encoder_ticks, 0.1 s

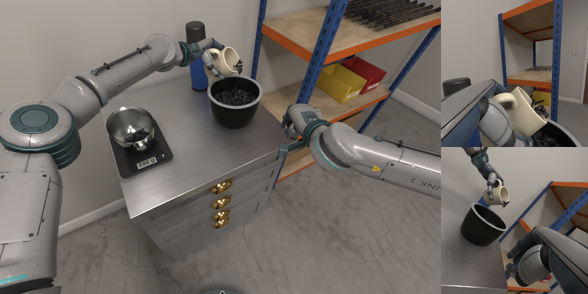R joints 120 71 59 133 16 64 -117, 552 -174 142, 43 4 -90, 90 7 43, 6, tips 15 37 122, 24 58 122, 6 58 123, -9 31 78, -18 32 70. L joints 103 21 67 49 -10 -30 -8, 777 8 205, 12 -69 -71, -92 20 -34, 69, tips 15 -4 124, 21 -90 123, 4 -86 123, -13 -87 120, -28 -89 104. Torso joints 779. Camera 128 2 570, 64 2 -77, 3 -100 0
3413,2861,2716,3565,2226,2777,713,6,15,37,122,24,58,122,6,58,123,-9,31,78,-18,32,70,3215,2287,2809,2607,1935,1708,1957,69,15,-4,124,21,-90,123,4,-86,123,-13,-87,120,-28,-89,104,779

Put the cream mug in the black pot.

3413,2862,2716,3566,2225,2777,714,7,15,37,123,23,59,122,6,58,123,-9,31,78,-17,32,71,3289,2252,2713,2655,1871,1767,1985,54,21,-58,105,20,-59,121,4,-67,120,-12,-80,119,-28,-89,104,779
